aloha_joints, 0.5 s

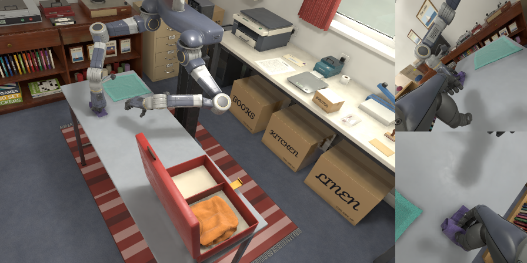R joints 6 77 -102 63 82 -76 -36, 493 -48 45, 7 -65 -76, -7 76 -65, 7, tips 16 37 123, 21 59 125, 4 60 125, -13 55 121, -27 57 110. L joints 95 58 -107 114 99 -55 -61, 355 170 110, 10 -27 -96, -35 89 -29, 59, tips 15 -10 124, 21 -84 125, 4 -84 125, -13 -85 122, -28 -87 109. Torso joints 557. Base. Camera 862 1267 1120, -49 -55 -68, -82 56 13
[1.666, 1.019, -1.866, 1.983, 1.736, -0.955, -1.060, 0.62, 0.015, -0.010, 0.124, 0.021, -0.084, 0.125, 0.004, -0.084, 0.125, -0.013, -0.085, 0.122, -0.028, -0.087, 0.109, 0.098, 1.352, -1.786, 1.096, 1.428, -1.329, -0.622, 0.07, 0.016, 0.037, 0.123, 0.021, 0.059, 0.125, 0.004, 0.060, 0.125, -0.013, 0.055, 0.121, -0.027, 0.057, 0.110, 0.557, 0.000, 0.000, 0.000]

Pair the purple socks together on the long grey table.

[1.710, 1.026, -1.885, 1.994, 1.751, -0.939, -1.070, 0.62, 0.015, -0.010, 0.124, 0.021, -0.083, 0.125, 0.004, -0.084, 0.125, -0.013, -0.084, 0.122, -0.028, -0.087, 0.109, -0.017, 1.350, -1.819, 1.001, 1.408, -1.388, -0.599, 0.00, 0.016, 0.043, 0.121, 0.021, 0.055, 0.124, 0.004, 0.059, 0.124, -0.013, 0.055, 0.121, -0.027, 0.057, 0.110, 0.557, 0.000, 0.000, 0.000]
